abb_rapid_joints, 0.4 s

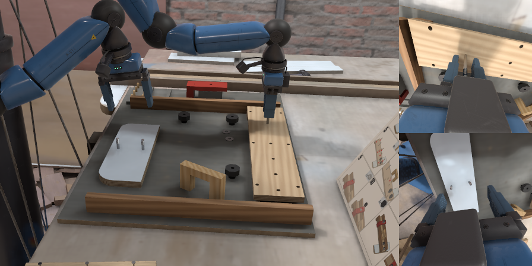R joints -52 -3 126 0 -113 -56, 291 58 959, 11 14 -98, 94 30 15, 90. L joints 11 28 71 0 -99 7, 591 314 886, 0 0 -100, 31 -95 0, 30. Torso joints 735. Base. Camera 829 -846 1411, -32 83 -46, 93 37 2
T_ROB_R: MoveAbsJ [-52.4,-2.9,126.2,-0.1,-112.8,-55.7], vmax, fine, tool0;
T_ROB_R: g_MoveTo 90.3;
T_ROB_L: MoveAbsJ [10.9,27.8,71.4,0.0,-99.4,7.2], vmax, fine, tool0;
T_ROB_L: g_MoveTo 30.0;
Set_torso [735.1];
Set_base [0.0,0.0,0.0];

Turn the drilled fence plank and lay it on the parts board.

T_ROB_L: MoveAbsJ [10.9,27.7,67.0,0.0,-94.7,7.1], vmax, fine, tool0;
Set_base [0.1,0.1,0.0];
